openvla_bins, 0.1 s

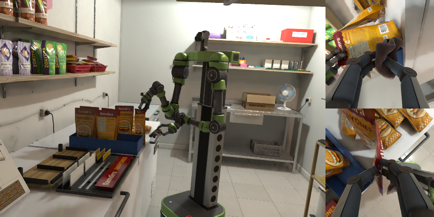R -165 21 2039, -34 82 45, 72 -7 69, 0, tips 0 -5 145, 12 9 148, -12 4 147. L -36 176 2069, -96 12 -24, 19 93 -30, 0, tips 0 12 145, 12 -7 147, -12 -5 147. Base. Camera 1477, 6 -98 -17

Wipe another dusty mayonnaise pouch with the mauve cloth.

128 128 128 128 128 128 0 128 128 128 128 128 128 128 128 128 128 128 128 128 128 128 0 128 128 128 128 128 128 128 128 128 128 128 128
